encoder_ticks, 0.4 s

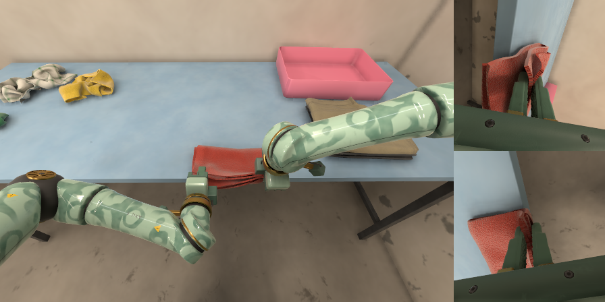R joints 106 30 -116 120 86 -82 31, 465 -114 35, 31 -2 -95, -95 -1 -31, 10. L joints 69 24 -108 120 27 -127 59, 479 71 32, 94 2 -35, 35 -1 94, 7. Torso joints 258. Base. Head 0 50. Camera 177 0 488, 64 0 -77, 0 -100 0
3257,2390,726,3410,3027,1110,2401,10,2833,2321,816,3418,2350,604,2714,7,258,0,0,2048,2047,2616

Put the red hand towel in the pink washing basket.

3258,2390,726,3412,3026,1110,2402,5,2839,2325,831,3427,2386,618,2697,7,257,0,0,2048,2047,2616
